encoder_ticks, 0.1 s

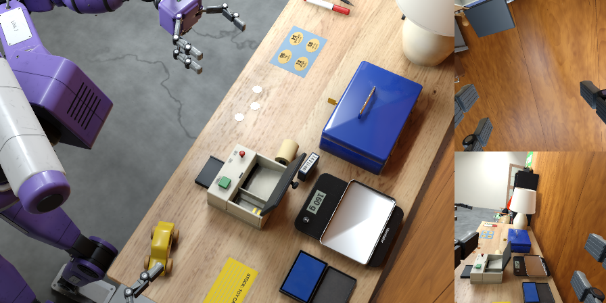R joints 75 74 -9 115 -49 44 -31, 565 -37 418, 18 98 -7, 98 -18 -4, 128. L joints -37 33 74 124 -24 43 -74, 310 517 284, 97 -25 -7, 25 97 1, 128. Torso joints 298. Camera 770 -310 1470, -24 44 -87, 87 48 1
2901,2885,1946,3358,1490,2549,1694,128,1626,2422,2886,3463,1779,2539,1206,128,298

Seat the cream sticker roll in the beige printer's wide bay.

2901,2884,1945,3358,1489,2549,1693,128,1626,2438,2883,3461,1759,2547,1210,128,299
